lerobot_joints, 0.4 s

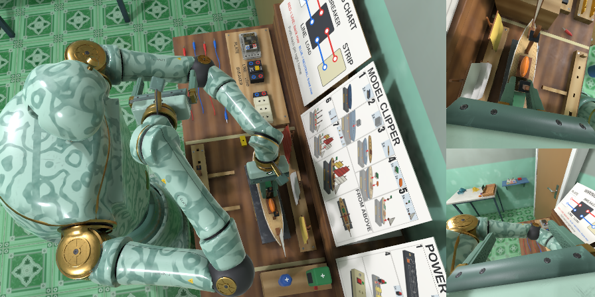R joints 104 20 -52 130 -116 71 11, 288 96 492, 11 91 -40, 99 -7 12, 110. L joints 76 6 -74 76 -129 85 -47, 515 -97 115, 2 -46 -89, -100 -6 0, 22. Torso joints 310. Base. Camera 372 -375 1225, 2 37 -93, 99 -14 -3
{"right_j1.pos": 104.0, "right_j2.pos": 19.6, "right_j3.pos": -51.7, "right_j4.pos": 129.9, "right_j5.pos": -116.0, "right_j6.pos": 71.3, "right_j7.pos": 11.0, "right_grip.pos": 100, "left_j1.pos": 75.9, "left_j2.pos": 6.3, "left_j3.pos": -73.7, "left_j4.pos": 76.3, "left_j5.pos": -129.3, "left_j6.pos": 85.0, "left_j7.pos": -47.3, "left_grip.pos": 20, "t1.pos": 309.7, "forward.pos": 0.0, "left.pos": 0.0, "turn_left.pos": 0.0}

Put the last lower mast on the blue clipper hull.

{"right_j1.pos": 104.1, "right_j2.pos": 19.5, "right_j3.pos": -51.8, "right_j4.pos": 129.9, "right_j5.pos": -116.1, "right_j6.pos": 71.3, "right_j7.pos": 11.1, "right_grip.pos": 100, "left_j1.pos": 77.2, "left_j2.pos": 7.9, "left_j3.pos": -73.4, "left_j4.pos": 78.4, "left_j5.pos": -128.5, "left_j6.pos": 86.5, "left_j7.pos": -47.1, "left_grip.pos": 25, "t1.pos": 309.8, "forward.pos": 0.1, "left.pos": -0.2, "turn_left.pos": 0.0}
